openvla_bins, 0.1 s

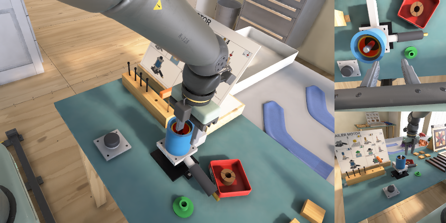R 50 53 589, -10 70 71, 62 60 -51, 44. Camera 1474, 9 -70 -71

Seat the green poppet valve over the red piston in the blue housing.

129 145 126 128 128 128 102
